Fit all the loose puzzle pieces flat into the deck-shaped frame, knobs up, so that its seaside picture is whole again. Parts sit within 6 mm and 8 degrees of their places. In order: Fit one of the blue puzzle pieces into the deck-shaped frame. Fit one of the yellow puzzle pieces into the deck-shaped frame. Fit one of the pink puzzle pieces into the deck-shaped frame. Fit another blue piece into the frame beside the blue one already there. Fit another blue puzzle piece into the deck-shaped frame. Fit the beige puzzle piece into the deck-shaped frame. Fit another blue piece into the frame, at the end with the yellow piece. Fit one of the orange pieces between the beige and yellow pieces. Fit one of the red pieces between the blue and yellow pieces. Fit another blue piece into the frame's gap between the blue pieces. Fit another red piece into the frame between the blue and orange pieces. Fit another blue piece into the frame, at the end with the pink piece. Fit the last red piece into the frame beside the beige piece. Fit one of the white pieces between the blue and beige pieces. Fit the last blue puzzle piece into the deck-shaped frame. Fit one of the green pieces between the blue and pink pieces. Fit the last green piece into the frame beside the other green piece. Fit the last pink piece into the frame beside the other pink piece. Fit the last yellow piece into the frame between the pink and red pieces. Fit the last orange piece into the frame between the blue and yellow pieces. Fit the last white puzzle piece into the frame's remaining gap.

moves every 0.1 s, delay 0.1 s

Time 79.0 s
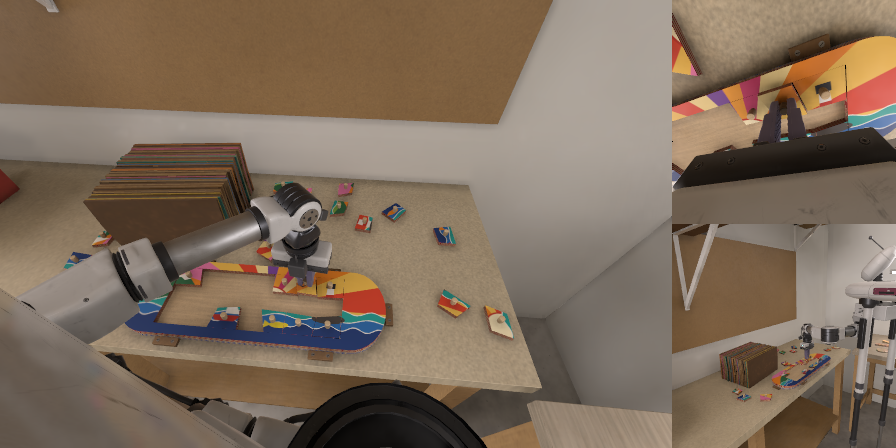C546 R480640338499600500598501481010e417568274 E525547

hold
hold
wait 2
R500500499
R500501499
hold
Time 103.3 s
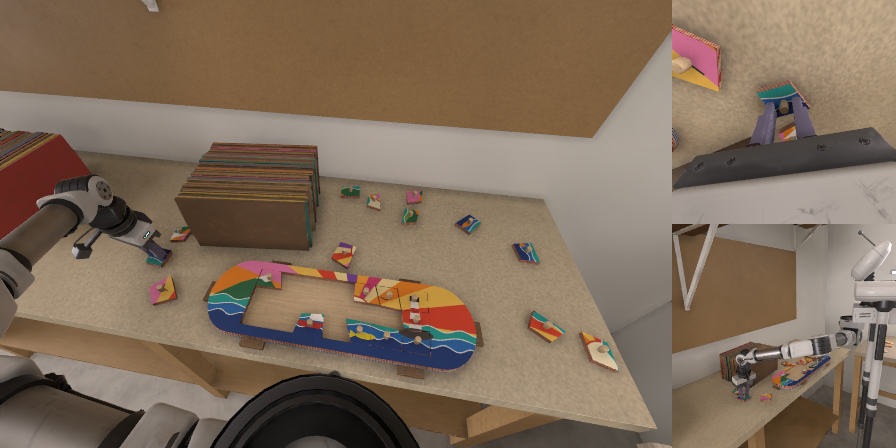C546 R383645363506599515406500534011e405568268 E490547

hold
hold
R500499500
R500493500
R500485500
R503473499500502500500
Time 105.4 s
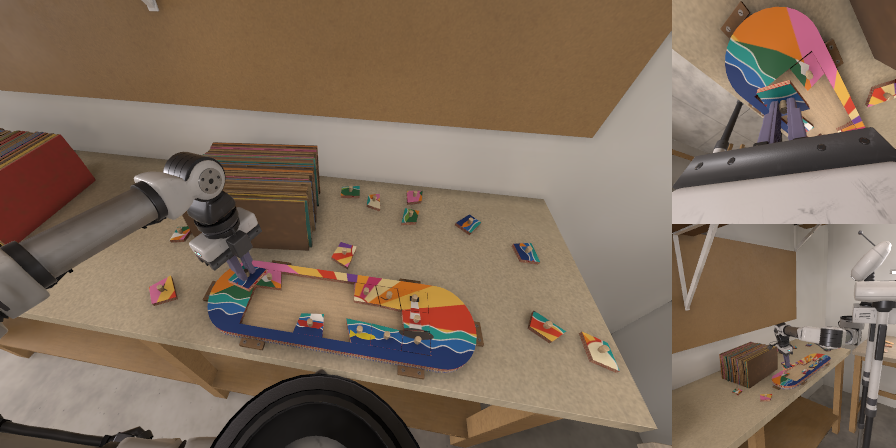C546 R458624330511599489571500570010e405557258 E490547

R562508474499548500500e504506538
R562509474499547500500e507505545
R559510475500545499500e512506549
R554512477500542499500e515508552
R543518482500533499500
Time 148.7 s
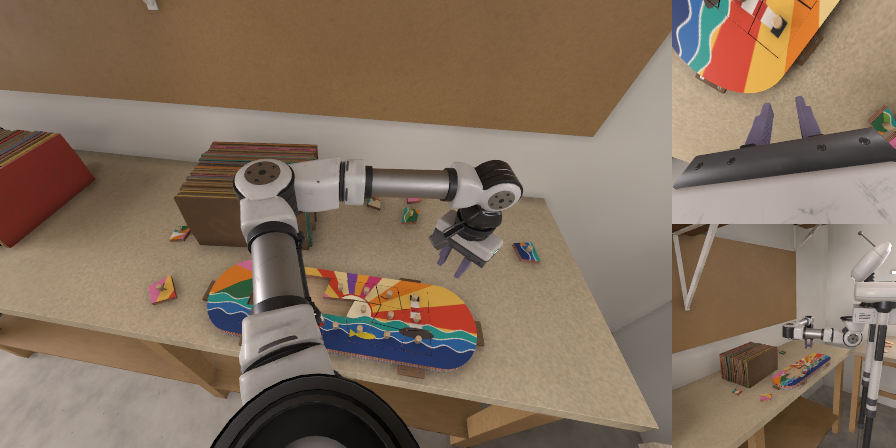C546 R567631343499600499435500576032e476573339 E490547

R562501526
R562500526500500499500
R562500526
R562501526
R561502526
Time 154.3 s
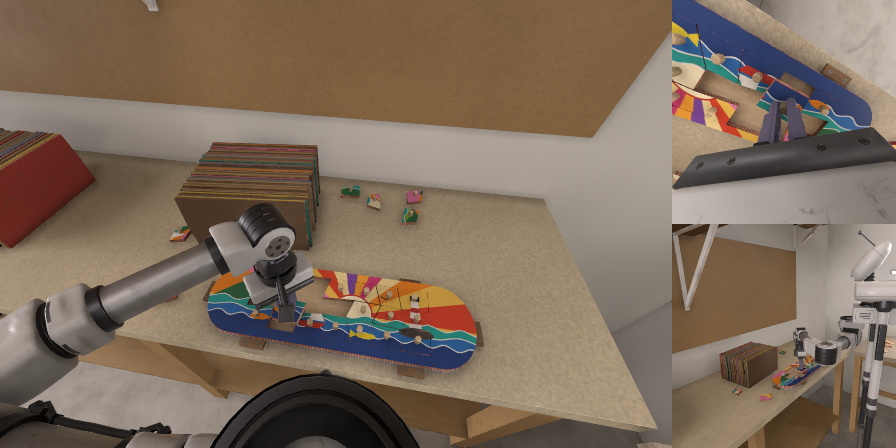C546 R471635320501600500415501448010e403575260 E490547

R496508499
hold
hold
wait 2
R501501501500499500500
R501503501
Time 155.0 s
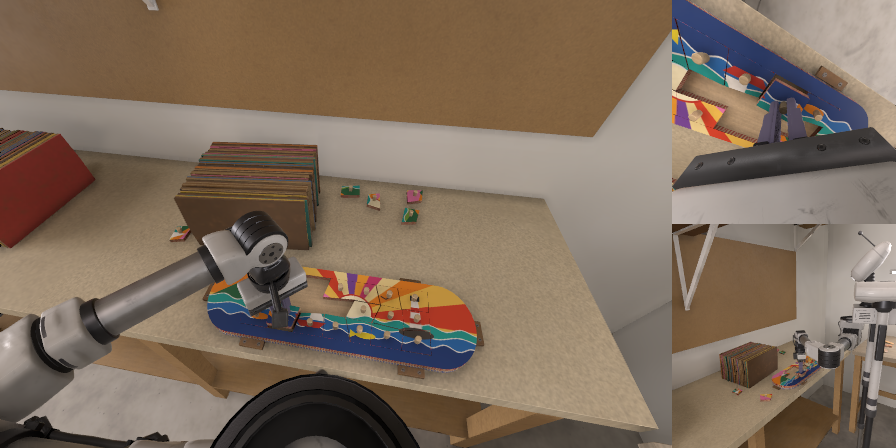C546 R469637319500600499415500447010e403577257 E490547

R501504501
R500504501
R500504500
R500505500
R500504499
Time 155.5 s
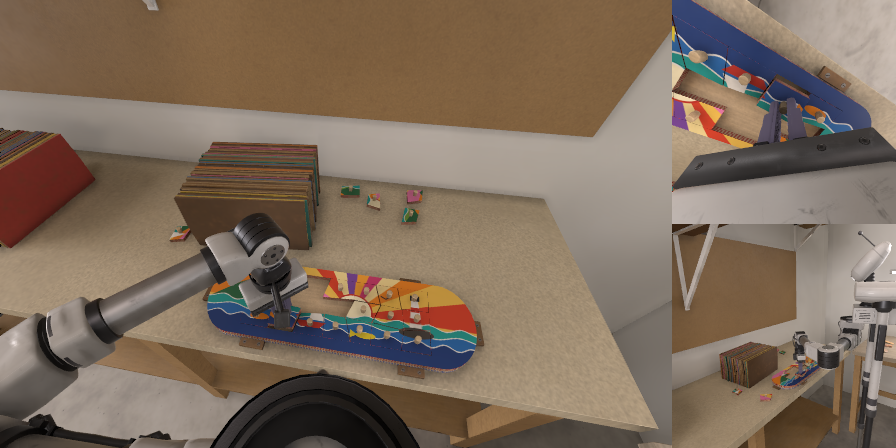C546 R470639319500600499416500446010e403578257 E490547

R500503498
R499502497
R499502497
R500503498
R500504500
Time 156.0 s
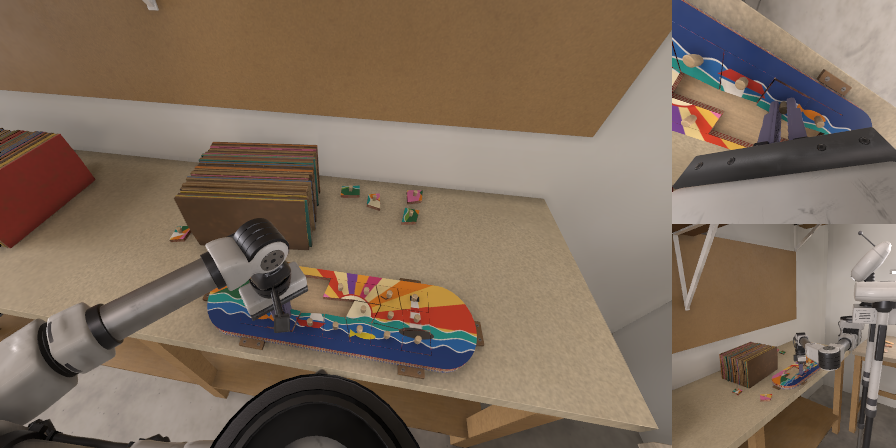C546 R469641318500600499416500446010e403579256 E490547

R500504500
R500503500
R500500500
hold
hold
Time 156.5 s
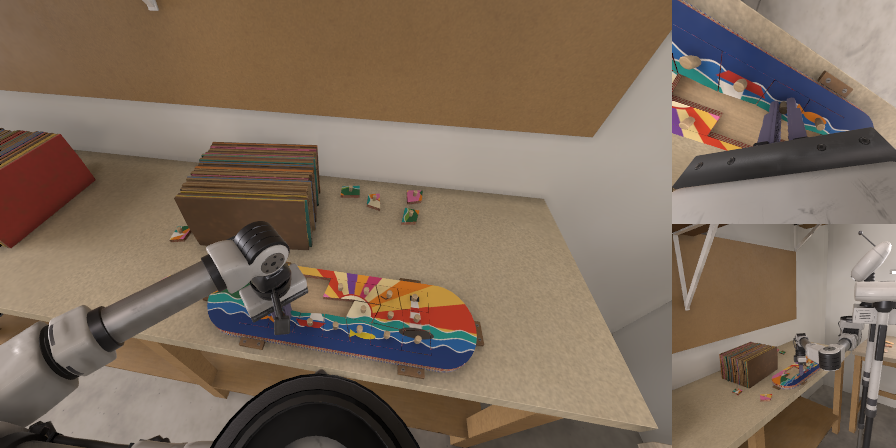C546 R469642318500600500416500446010e403579256 E490547

hold
hold
hold
R500500500500500500514
hold
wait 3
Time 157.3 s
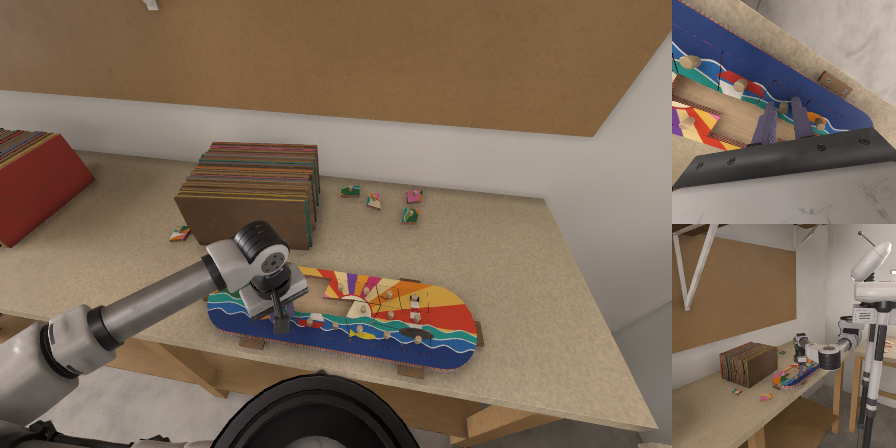C546 R469642318500600499416500446024e403579256 E490547

hold
R500498500501500500508
R501492501
R504485505
R510477514
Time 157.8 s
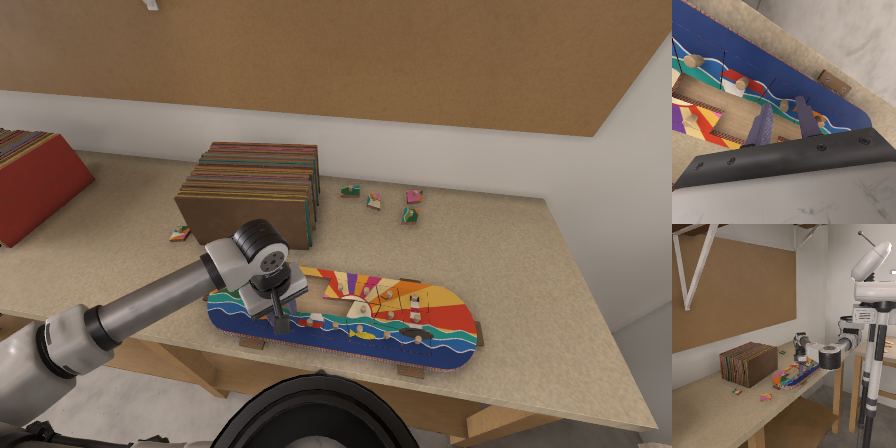C546 R470639319500600500416500446032e403578257 E490547

R517472526
R524471539
R530472549
R534475556
R534479559
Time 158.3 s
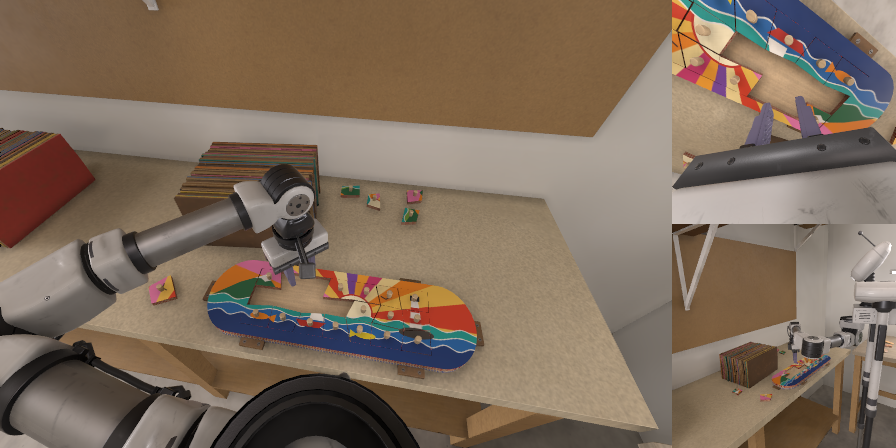C546 R483625339500600500416500446032e410569284 E490547

R533484562
R531489564501502500500
R528494566502506501500
R525498568503512501500
R522501569504518502500
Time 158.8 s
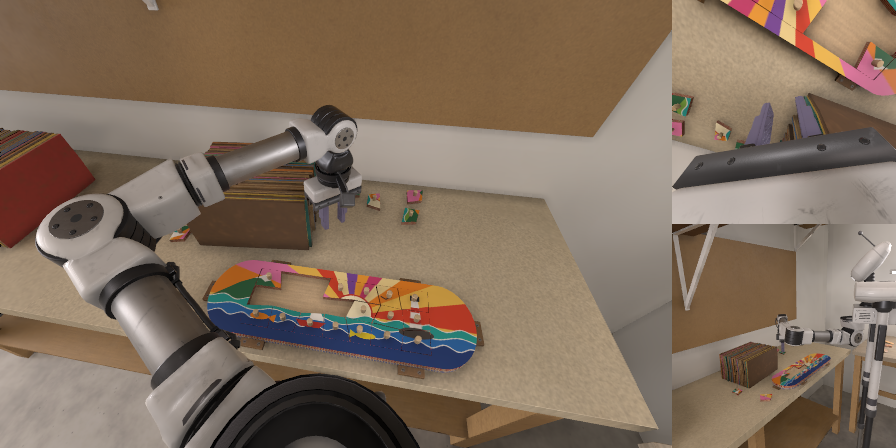C546 R498619372499600501411500454032e429566313 E490547

R519504570506522502500
R515509570507524502500
R512515569507525501500
R509523567506525501500
R508529563506523500500
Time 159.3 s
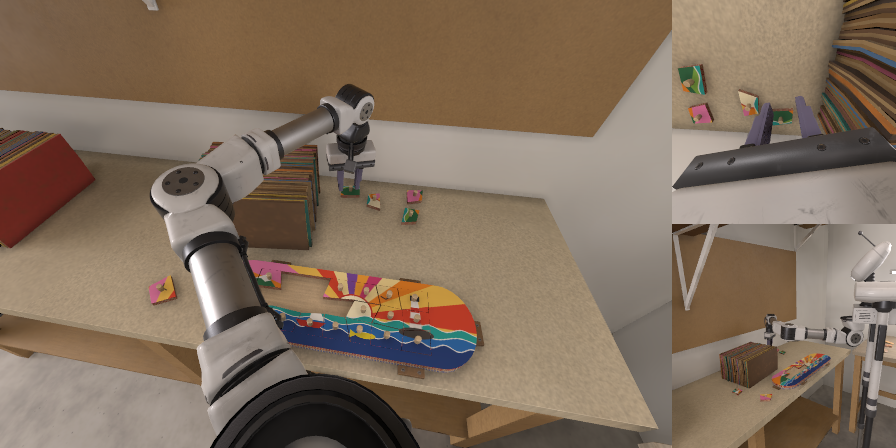C546 R507625407500600510400500493032e451569330 E490547

R505533553506520500500
R503532541505515500500
R500525526504510501500
R499518514502505501500
hold
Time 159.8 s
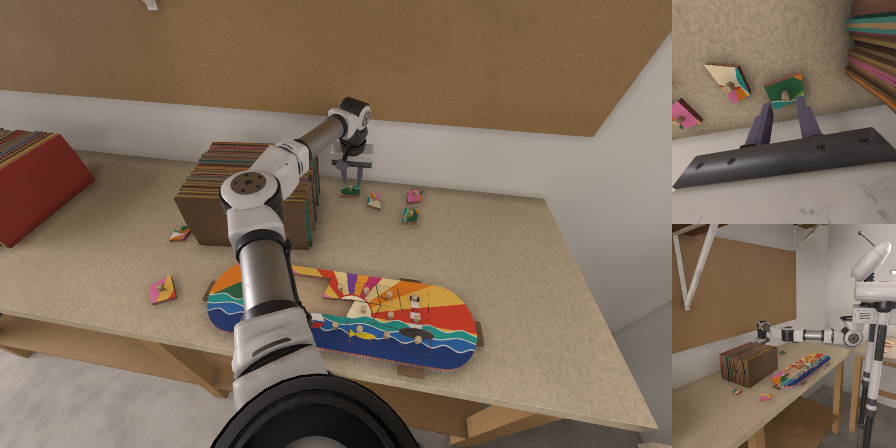C546 R510638425503599515401500516032e464577336 E490547

R498504501
R498501500501500500500
hold
hold
R500503500
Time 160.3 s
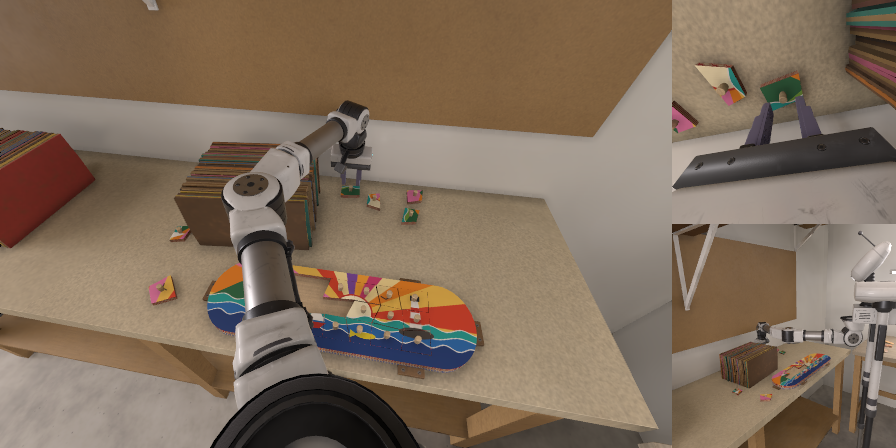C546 R509639425503599516401500517032e464578336 E490547

R499506501
R499510501
R500512500
R500511500
R500509500500500500468
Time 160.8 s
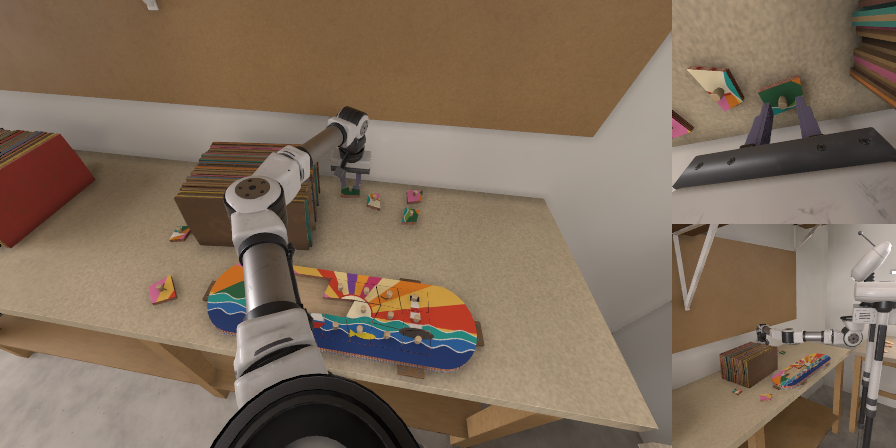C546 R509644425502599516401500517032e464580336 E490547

hold
hold
hold
hold
hold
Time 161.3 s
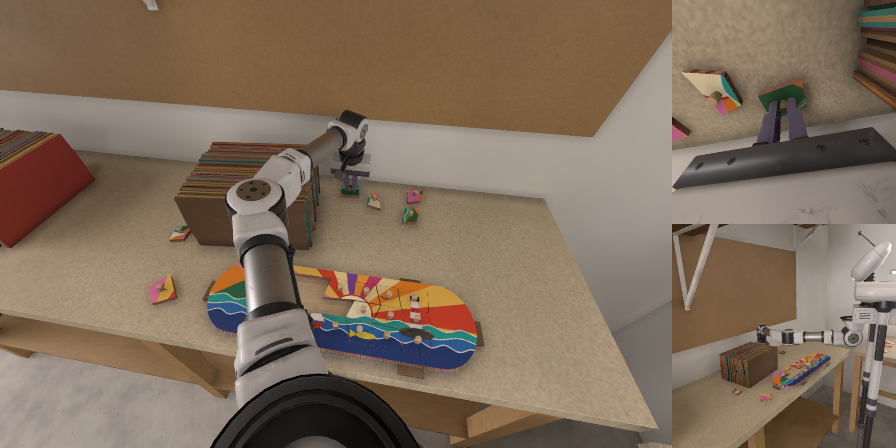C546 R509645425503599516401500517011e464581336 E490547

R500499500
R500493500
R499484499
R498471496500497500500
R497459490500492500500
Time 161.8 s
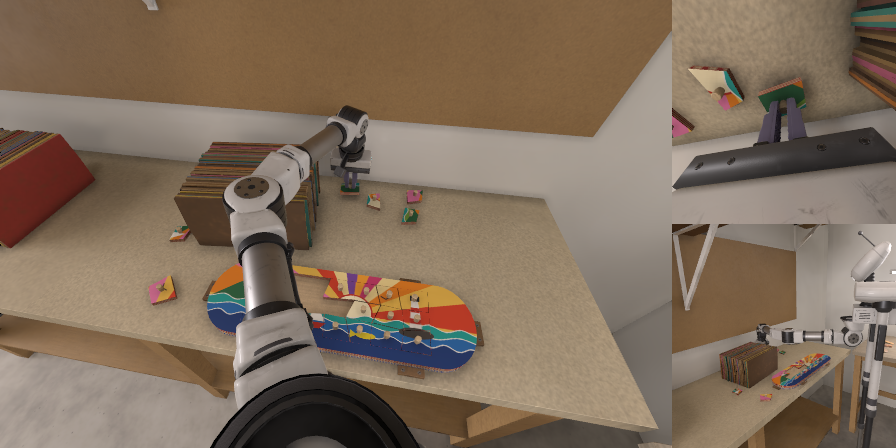C546 R509641425503599516401500516010e464579336 E490547

R495449481500484500500
R492445471499476500500e476471487
R490444462499469500500e473471484
R488444457499465500500
R486447454499462500500
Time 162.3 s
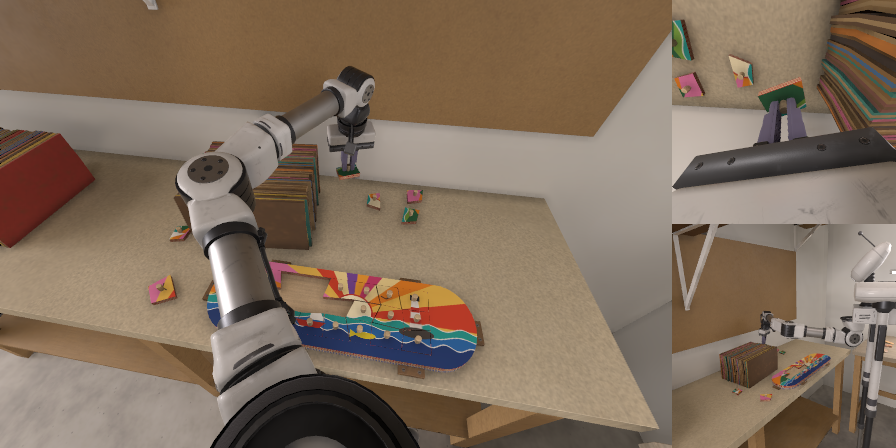C546 R505611410495599516404500472010e451563329 E490547

R484454452499460500500
R482465450499458500500
R480476448499455500500
R477488446499453500500
R474496445500451500500
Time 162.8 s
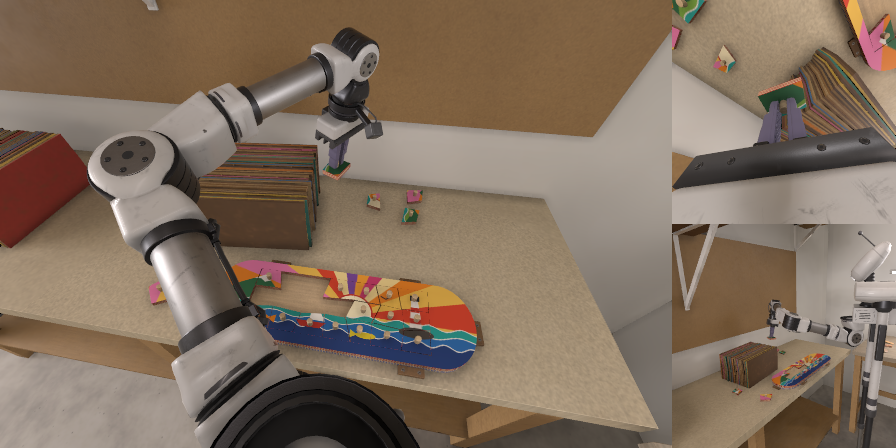C546 R495595384486599509450500414010e438550317 E490547

R471500446500450499500
R469501447499450499500
R467502448499450499500
R466505450499451500500
R465514453499453500500
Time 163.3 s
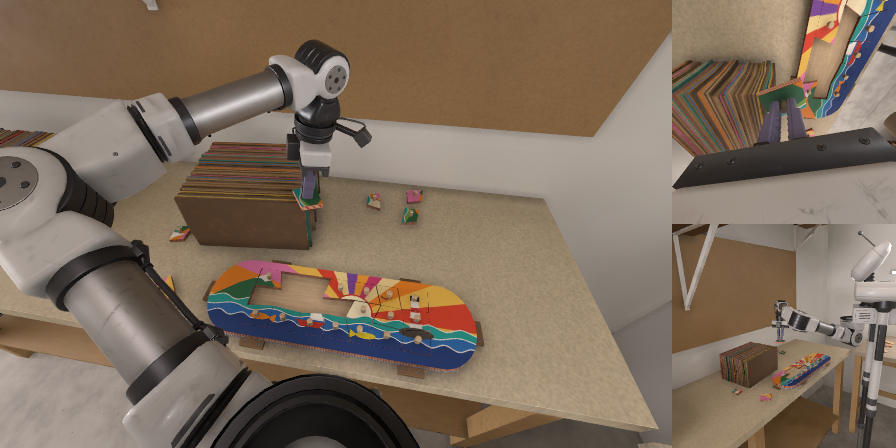C546 R479595358484599495534501406010e423545297 E490547

R466525457499455500500
R467539461500458499500
R469549464500462499500
R471554467500466500500
R475555472500470500500
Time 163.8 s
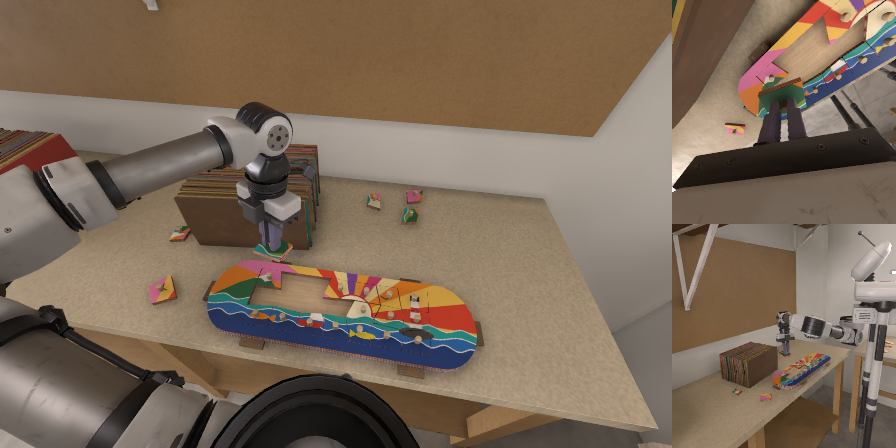C546 R462615338492599486587500451010e411550275 E490547

R482552480500478500500
R489547487500486500500
R494535494500493500500
R498522498e497514500
R500510500
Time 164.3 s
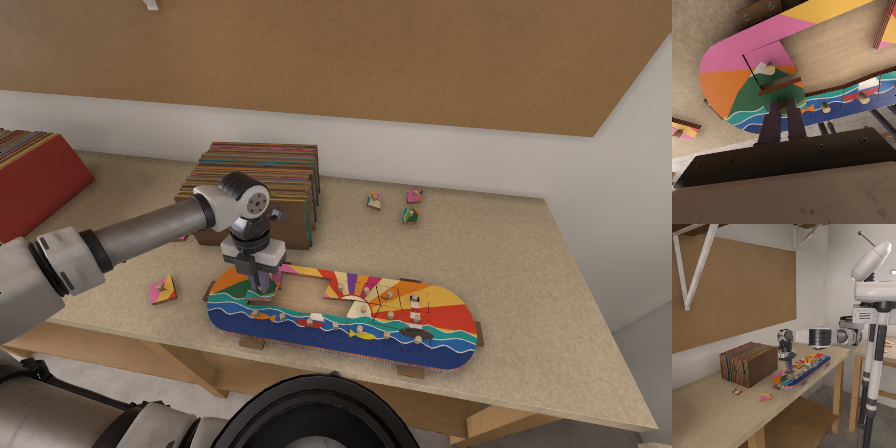C546 R457636332496599484596500473010e407559269 E490547

hold
hold
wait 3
R500501500
R500502500
R500503500
